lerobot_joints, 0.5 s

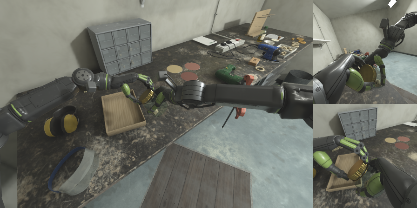R joints 94 23 -102 102 -125 40 -72, 502 96 157, -11 63 -77, 99 9 -7, 65, tips 17 7 125, 21 87 125, 4 87 125, -13 89 122, -28 89 109. L joints 62 57 -61 99 130 -39 -33, 503 121 206, -1 -66 -75, -59 61 -53, 58, tips 22 -11 125, 20 -84 125, 3 -84 125, -12 -77 121, -27 -80 109. Torso joints 389. Camera 104 14 561, 70 11 -70, 15 -99 0
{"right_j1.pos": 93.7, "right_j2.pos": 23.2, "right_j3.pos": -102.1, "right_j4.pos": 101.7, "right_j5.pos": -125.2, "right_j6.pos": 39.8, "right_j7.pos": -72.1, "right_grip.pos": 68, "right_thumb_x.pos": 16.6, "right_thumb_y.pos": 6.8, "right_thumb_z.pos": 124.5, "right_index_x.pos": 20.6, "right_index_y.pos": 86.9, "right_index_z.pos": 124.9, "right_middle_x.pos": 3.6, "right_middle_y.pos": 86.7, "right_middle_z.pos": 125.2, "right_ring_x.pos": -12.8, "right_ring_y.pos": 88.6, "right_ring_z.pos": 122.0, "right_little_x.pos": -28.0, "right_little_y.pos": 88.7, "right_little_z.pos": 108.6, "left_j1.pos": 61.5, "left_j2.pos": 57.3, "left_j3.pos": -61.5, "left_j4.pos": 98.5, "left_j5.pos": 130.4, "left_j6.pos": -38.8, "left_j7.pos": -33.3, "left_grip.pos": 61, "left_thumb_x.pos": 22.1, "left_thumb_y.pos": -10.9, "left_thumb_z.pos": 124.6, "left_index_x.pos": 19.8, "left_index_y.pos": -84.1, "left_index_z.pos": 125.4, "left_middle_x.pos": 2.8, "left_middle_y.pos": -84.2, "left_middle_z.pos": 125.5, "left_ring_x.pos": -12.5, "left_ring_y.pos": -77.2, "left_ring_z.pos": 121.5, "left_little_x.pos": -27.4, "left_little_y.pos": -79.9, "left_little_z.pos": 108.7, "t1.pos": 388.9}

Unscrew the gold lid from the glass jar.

{"right_j1.pos": 91.7, "right_j2.pos": 23.3, "right_j3.pos": -100.5, "right_j4.pos": 104.8, "right_j5.pos": -135.4, "right_j6.pos": 45.1, "right_j7.pos": -63.7, "right_grip.pos": 52, "right_thumb_x.pos": 15.6, "right_thumb_y.pos": 34.8, "right_thumb_z.pos": 121.5, "right_index_x.pos": 20.5, "right_index_y.pos": 71.9, "right_index_z.pos": 124.4, "right_middle_x.pos": 4.0, "right_middle_y.pos": 81.5, "right_middle_z.pos": 124.4, "right_ring_x.pos": -12.6, "right_ring_y.pos": 85.0, "right_ring_z.pos": 121.9, "right_little_x.pos": -27.5, "right_little_y.pos": 85.1, "right_little_z.pos": 109.7, "left_j1.pos": 86.2, "left_j2.pos": 62.7, "left_j3.pos": -90.3, "left_j4.pos": 110.9, "left_j5.pos": 93.0, "left_j6.pos": -25.2, "left_j7.pos": 37.1, "left_grip.pos": 45, "left_thumb_x.pos": 14.0, "left_thumb_y.pos": -41.6, "left_thumb_z.pos": 118.6, "left_index_x.pos": 19.9, "left_index_y.pos": -65.8, "left_index_z.pos": 123.4, "left_middle_x.pos": 4.4, "left_middle_y.pos": -71.3, "left_middle_z.pos": 123.4, "left_ring_x.pos": -12.4, "left_ring_y.pos": -73.2, "left_ring_z.pos": 120.8, "left_little_x.pos": -27.3, "left_little_y.pos": -79.8, "left_little_z.pos": 108.7, "t1.pos": 389.0}
